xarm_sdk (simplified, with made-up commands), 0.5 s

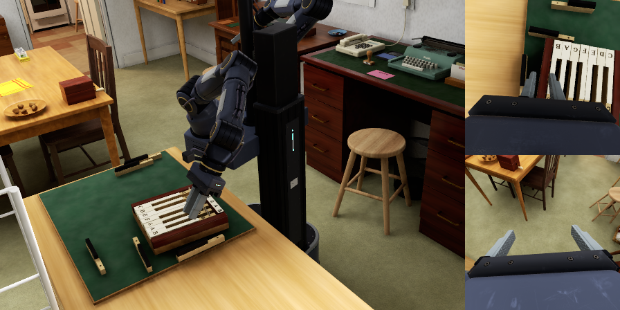R 296 -308 247, 80 14 -59, 24 -97 9, 110. L -369 636 103, 17 55 -82, 96 -28 1, 24. Base. Camera -1220 1289 844, 63 -61 -48, -73 -68 -9
right.set_servo_cartesian([295.7, -308.4, 247.0, 171.4, -53.4, 20.6])
right.set_gripper_position(850)
left.set_servo_cartesian([-369.5, 635.8, 102.9, 179.6, -35.3, 74.0])
left.set_gripper_position(186)
base.move(0.0, 0.0, 0.0)

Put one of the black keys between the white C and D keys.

right.set_servo_cartesian([295.9, -308.2, 247.0, 171.4, -53.4, 20.6])
left.set_servo_cartesian([-414.7, 656.9, 86.8, 179.9, -45.7, 75.5])
base.move(-0.1, -0.1, 0.0)
